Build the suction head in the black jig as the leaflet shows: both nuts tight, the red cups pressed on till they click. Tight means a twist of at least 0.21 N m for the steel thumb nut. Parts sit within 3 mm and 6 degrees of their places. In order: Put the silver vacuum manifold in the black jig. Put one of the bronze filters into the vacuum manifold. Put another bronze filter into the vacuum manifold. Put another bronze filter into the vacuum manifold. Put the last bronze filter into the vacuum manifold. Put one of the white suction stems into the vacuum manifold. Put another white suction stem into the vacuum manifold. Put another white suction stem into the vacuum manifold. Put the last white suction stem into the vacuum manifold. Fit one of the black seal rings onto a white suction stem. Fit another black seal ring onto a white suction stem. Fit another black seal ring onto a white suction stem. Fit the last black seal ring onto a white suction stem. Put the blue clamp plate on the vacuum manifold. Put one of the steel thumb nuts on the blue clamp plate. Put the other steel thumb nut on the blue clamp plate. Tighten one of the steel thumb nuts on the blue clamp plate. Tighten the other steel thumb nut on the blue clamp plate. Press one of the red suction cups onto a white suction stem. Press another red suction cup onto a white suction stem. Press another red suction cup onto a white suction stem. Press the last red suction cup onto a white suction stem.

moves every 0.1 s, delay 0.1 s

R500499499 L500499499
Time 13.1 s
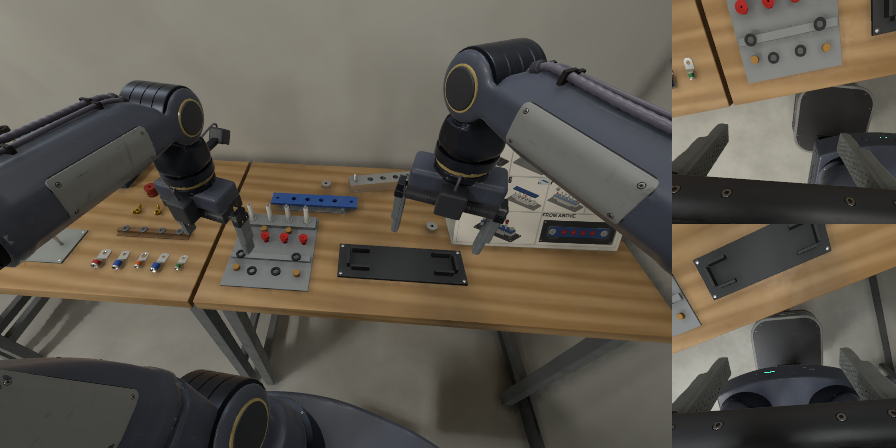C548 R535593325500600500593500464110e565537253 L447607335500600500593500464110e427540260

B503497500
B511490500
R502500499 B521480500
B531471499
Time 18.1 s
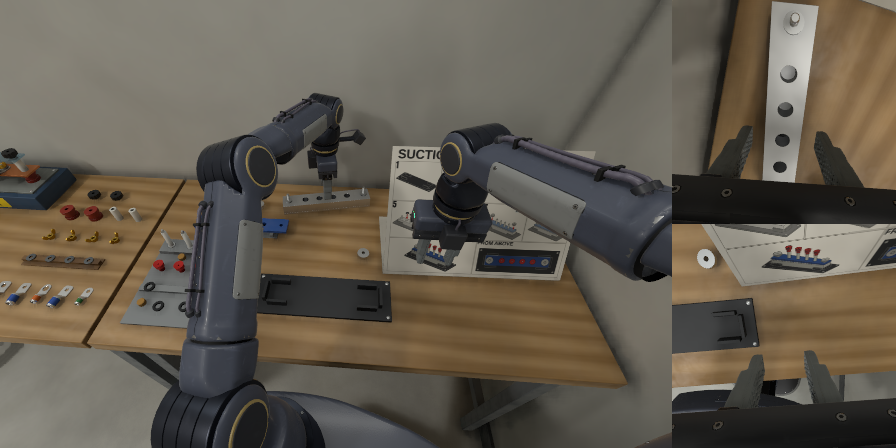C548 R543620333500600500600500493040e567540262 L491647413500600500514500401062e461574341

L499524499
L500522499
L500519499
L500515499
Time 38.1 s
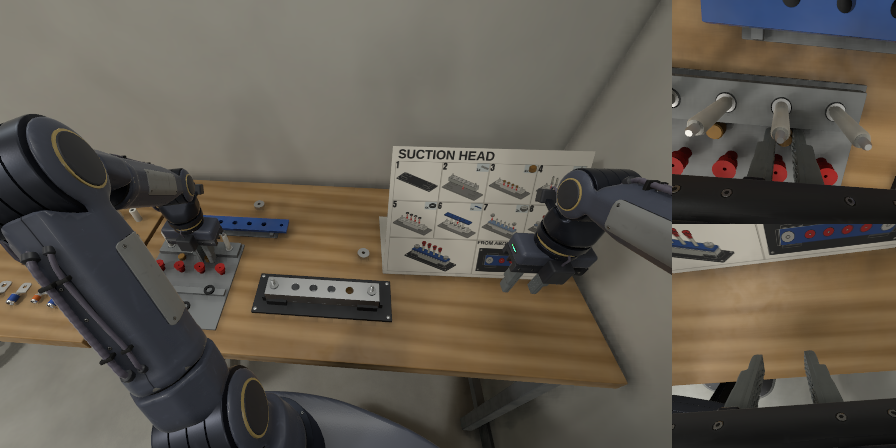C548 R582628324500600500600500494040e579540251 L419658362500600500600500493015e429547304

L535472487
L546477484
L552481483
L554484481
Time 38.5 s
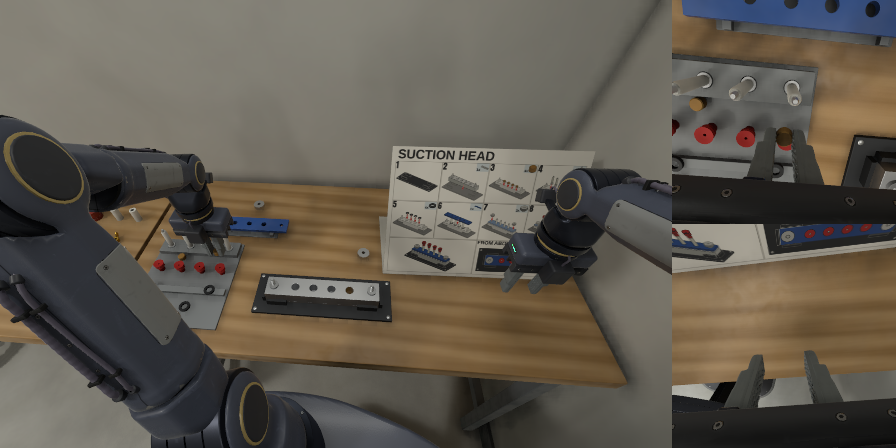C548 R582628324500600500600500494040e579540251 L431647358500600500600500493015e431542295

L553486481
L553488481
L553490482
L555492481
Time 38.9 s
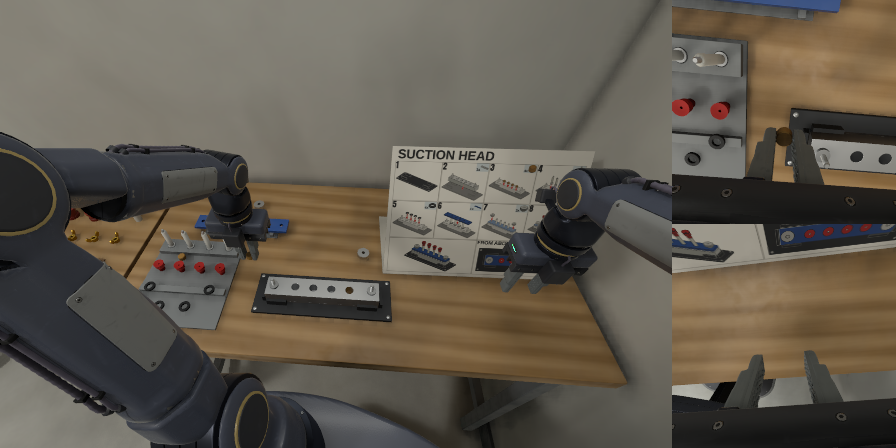C548 R582628324500600500600500494040e579540251 L453641351500600500600500493015e433540288

L555493481
L555495481
L555498481
L552503482
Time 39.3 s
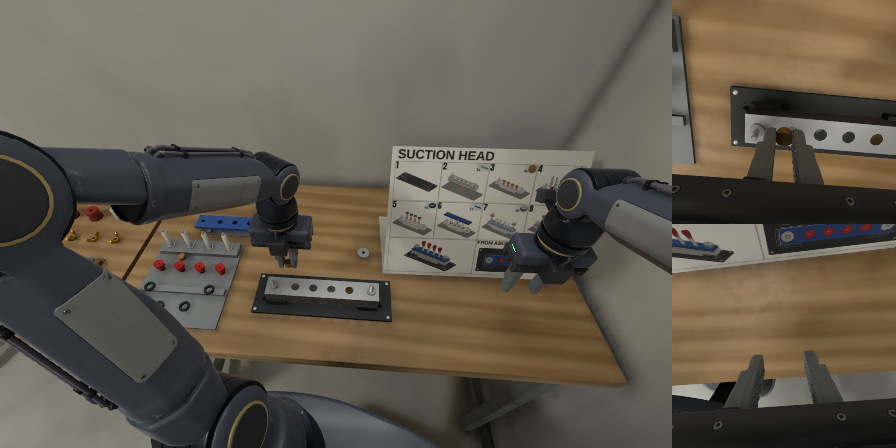C548 R582628324500600500600500494040e579540251 L472638344500600500600500493015e435539290

L547507484e514503523
L532514488
L517521493
L506524497
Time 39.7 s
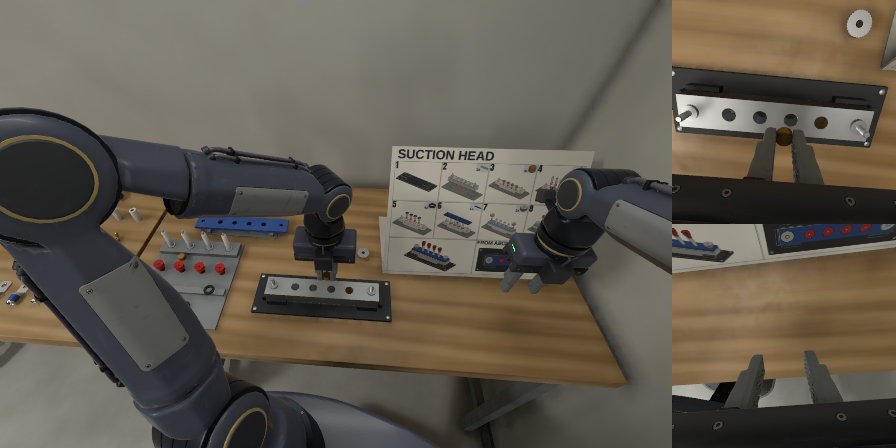C548 R582628324500600500600500494040e579540251 L494641337500600500600500493015e440541298

L501520499
L499512499
hold
hold
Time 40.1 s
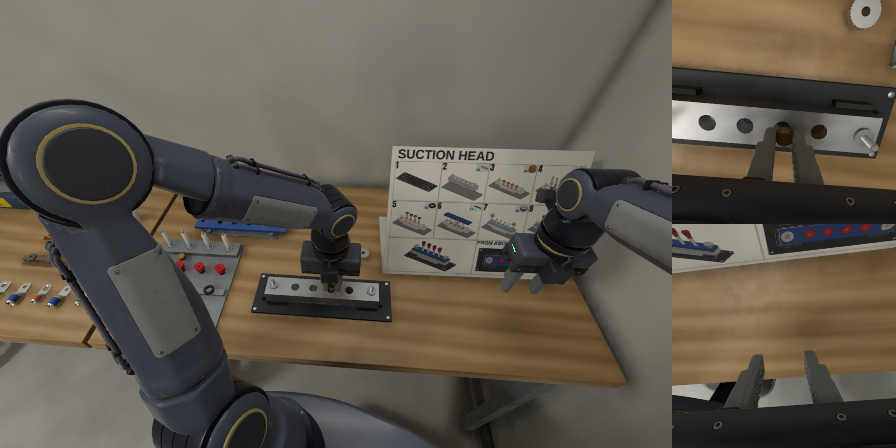C548 R582628324500600500600500494040e579540251 L495650336500600499600500493015e444542303

hold
L500499500
hold
L499502500
L499505500
L499507500
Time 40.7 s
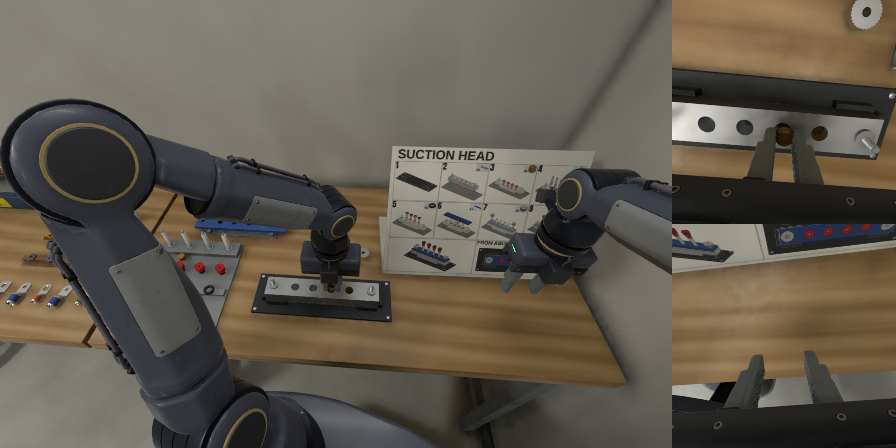C548 R582628324500600500600500494040e579540251 L495650337500600500600500493015e444542304

L500506499
hold
hold
hold
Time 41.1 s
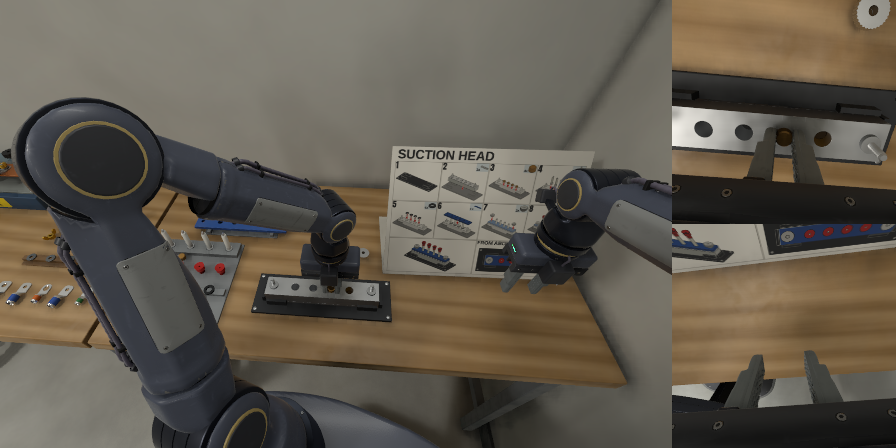C548 R582628324500600500600500493040e579540251 L495652337500600500600500493015e445543305

L500500499500500500514
L500500499500500500509
hold
hold
L499494499
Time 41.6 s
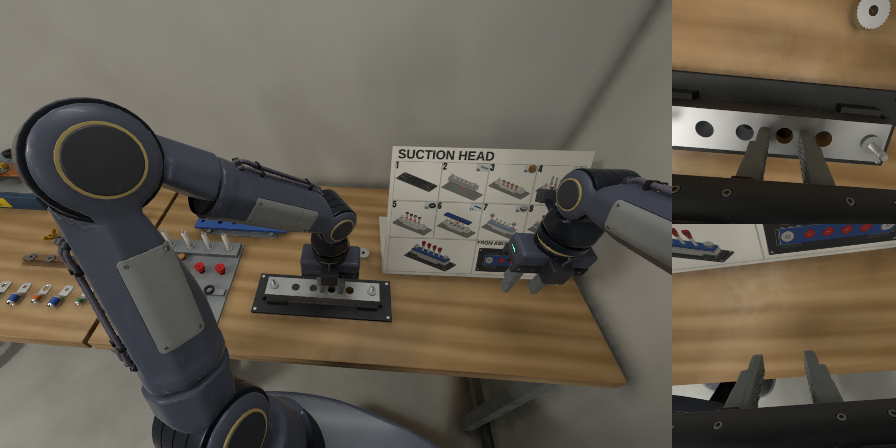C548 R582628324500600500600500494040e579540251 L495652337500600500600500493028e445543305

L497482500
L487475503
L472477507
L457484511
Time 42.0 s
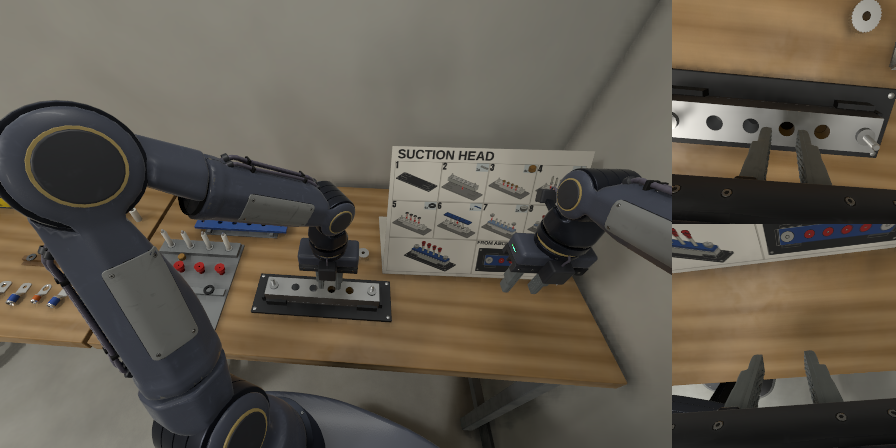C548 R582628324500600500600500494040e579540251 L494648337500600500600500493024e442541301

L448490514
L443494515
L444497515
L443498515
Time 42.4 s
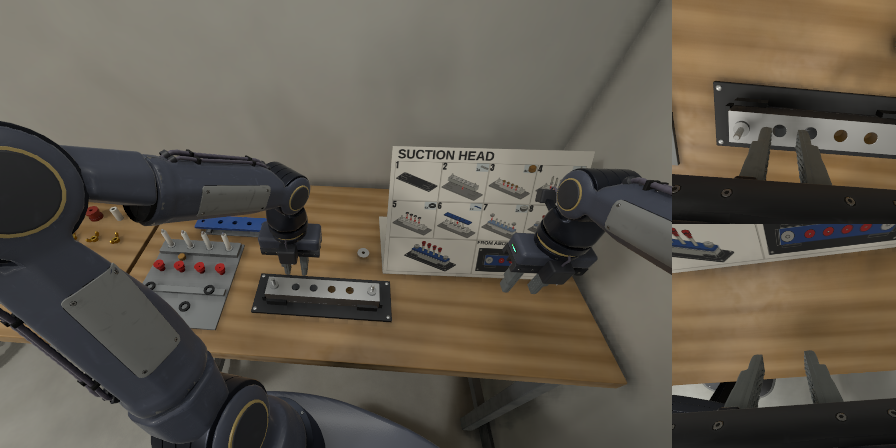C548 R582628324500600500600500494040e579540251 L477642342500600500600500493024e435540291

L443500515
L443501515
L443502515
L444503515
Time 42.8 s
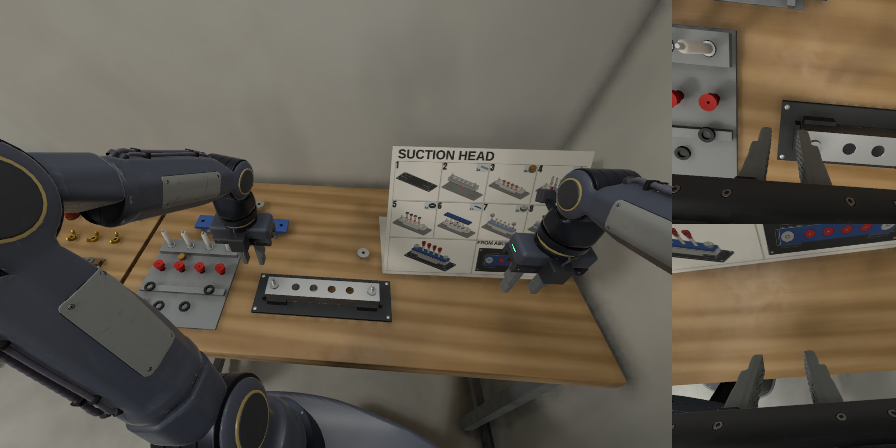C548 R582628324500600500600500494040e579540251 L450642350501600500600499493024e432540287

L443505515
L443506515
L444508515
L445510515
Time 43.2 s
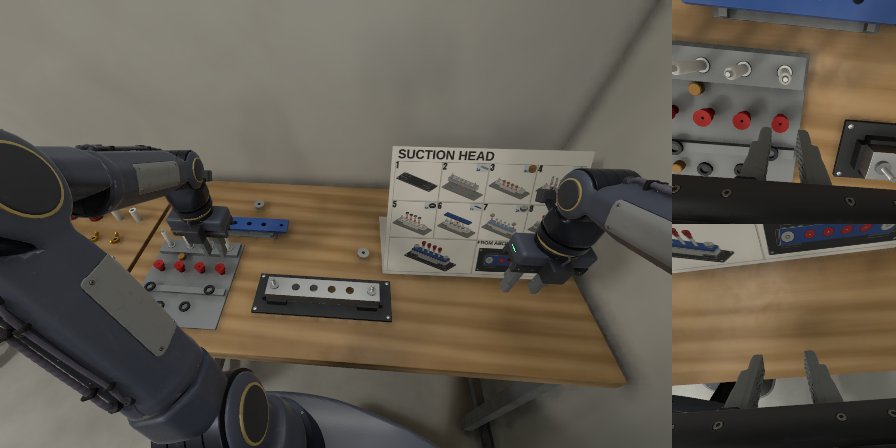C548 R582628324500600501600500494040e579540251 L427644356501600499600499493024e431541291

L448513514
L455515511
L470516507
L484513504
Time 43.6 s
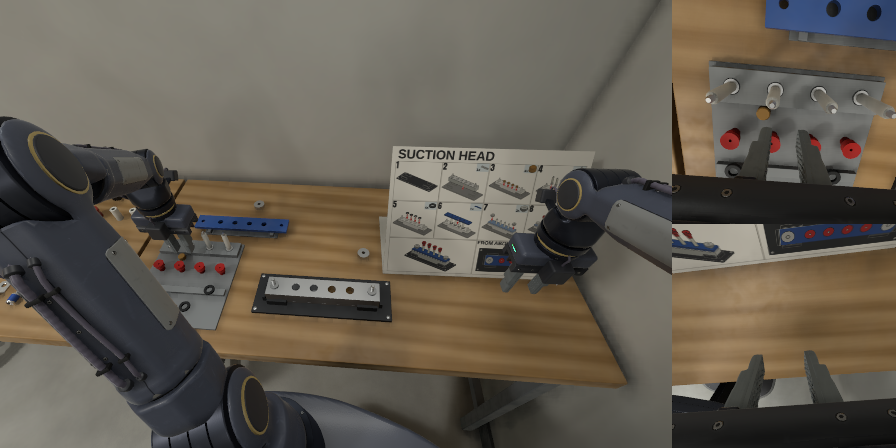C548 R582628324500600501600500494040e579540251 L408648362501600499600499493024e427546301

L494506501
hold
hold
hold
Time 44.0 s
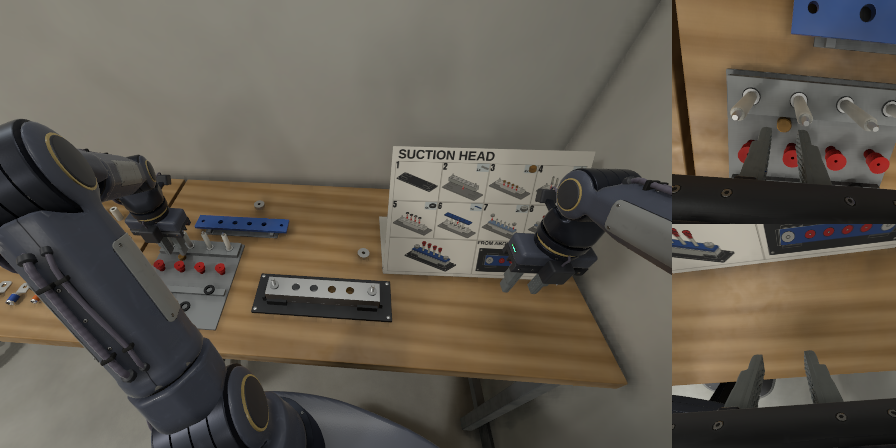C548 R582628324500600500600500494040e579540251 L401653363500600500600500493024e426548304

L501507500
L501514500
L501517499
L500513499
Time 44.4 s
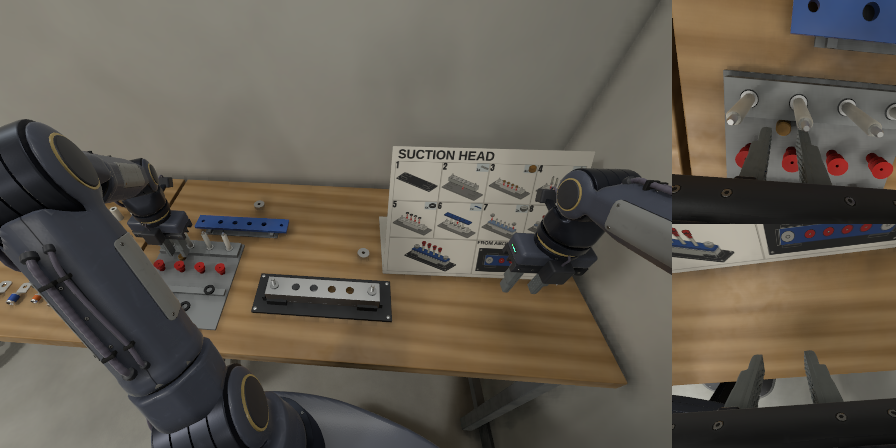C548 R582628324500600500600500494040e579540251 L402656363500600500600500493024e425549306

L500507498
hold
hold
L500499499501500500476
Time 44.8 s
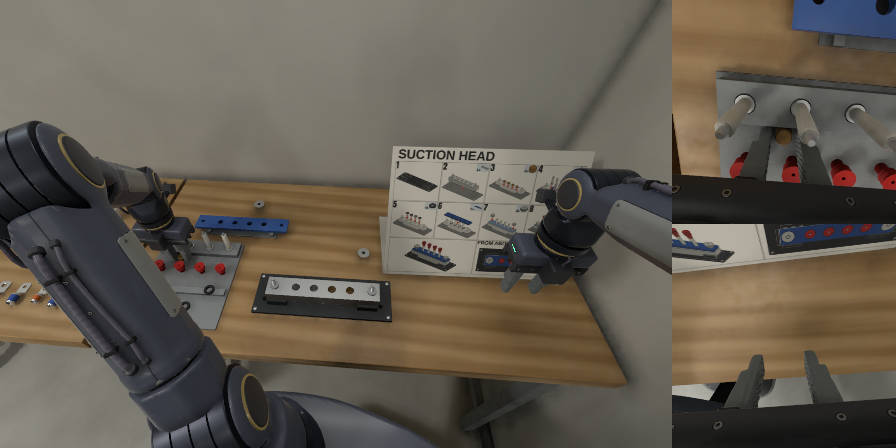C548 R582628324500600500600500494040e579540251 L402659363500600500600500493024e425551308

hold
hold
hold
hold
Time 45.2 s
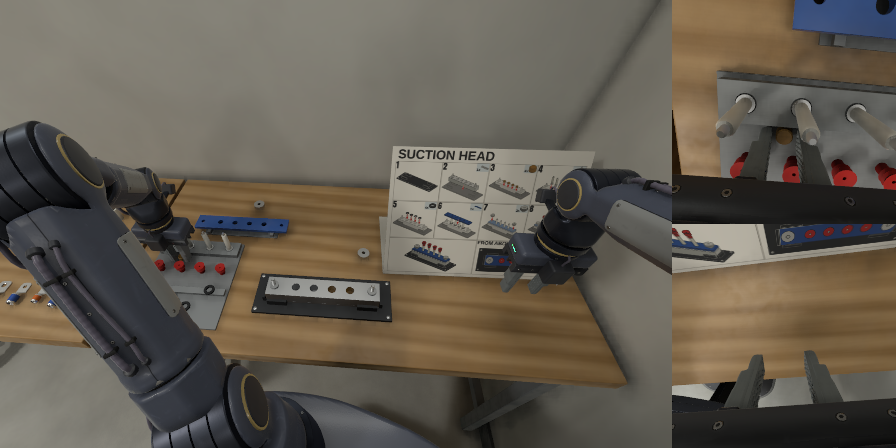C548 R582628324500600500600500494040e579540251 L401659363500600500600500493018e425551307

hold
L501497499
L501485499
L502472499
L512468495
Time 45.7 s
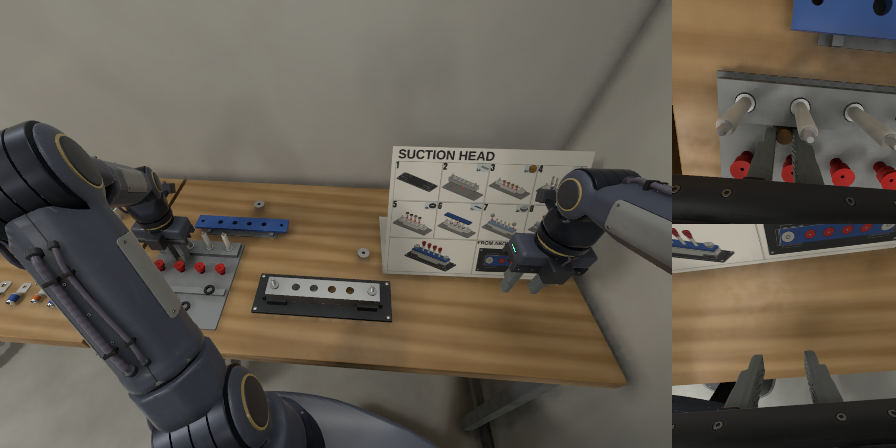C548 R582628324500600500600500494040e579540251 L402658363500600500600500493015e425550306

L524471491
L538477487
L547480485
L553484483
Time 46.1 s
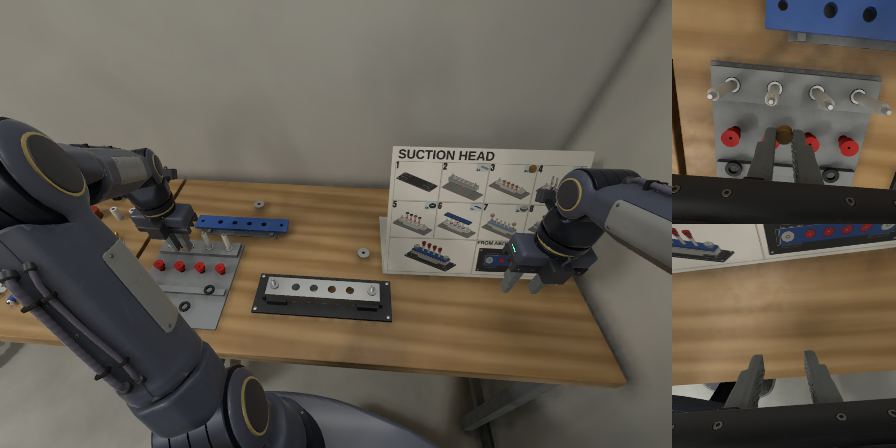C548 R582628324500600500600500494040e579540251 L410646361500600501600500493015e429544297

L555486482
L553490482
L554491482
L554492482
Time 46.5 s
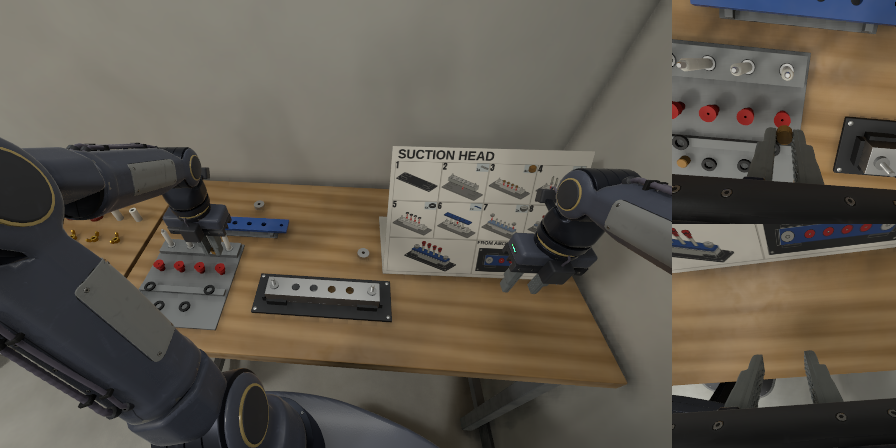C548 R582628324500600500600500494040e579540251 L432640354500600501600500493015e432540287

L554493482
L554495483
L555496483
L556498482
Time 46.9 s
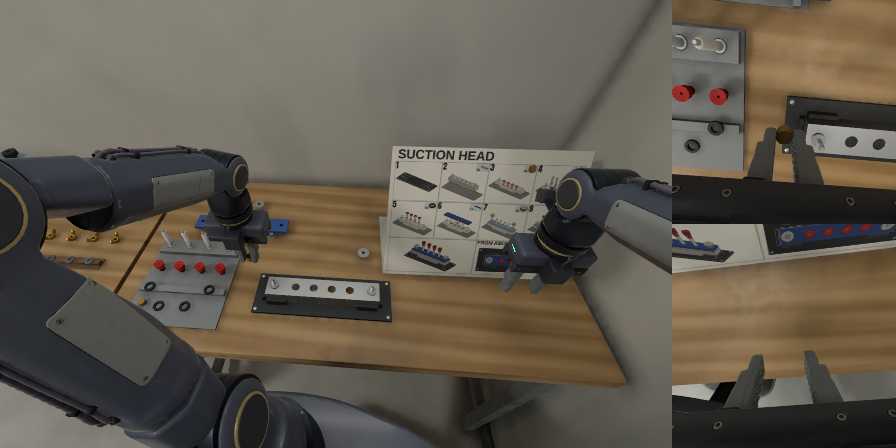C548 R582628324500600500600500493040e579540251 L454638347499600501600501493015e432539283

L553501482
L550505483
L546510485
L531516489
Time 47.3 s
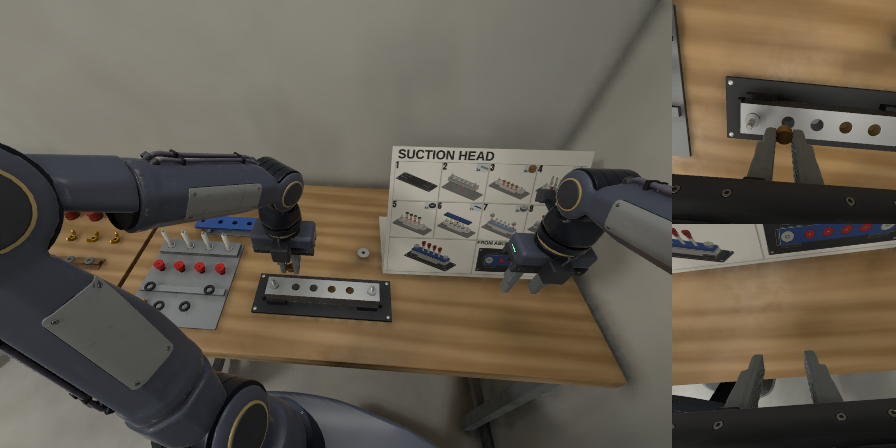C548 R582628324500600500600500494040e579540251 L476638340499600501600501493015e434539288

L516521494
L505522498
L501520499e503505517
L499512500e500504511
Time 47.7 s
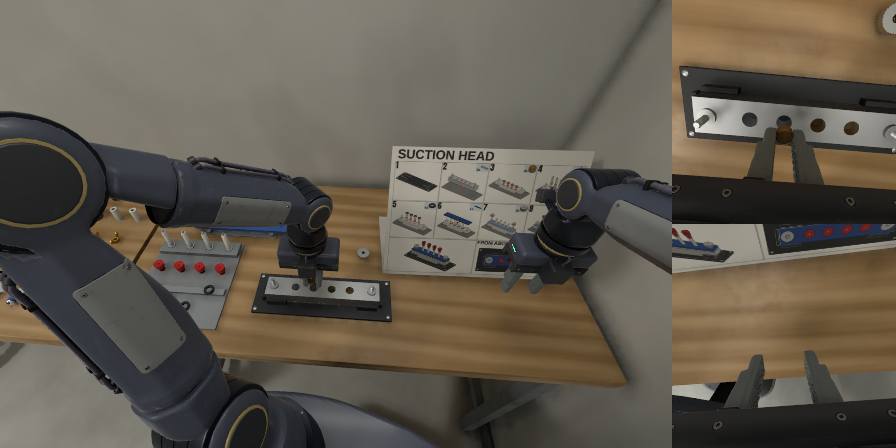C548 R582628324500600501600500493040e579540251 L485646337500600500600500493015e438540296

hold
L500500499
hold
hold
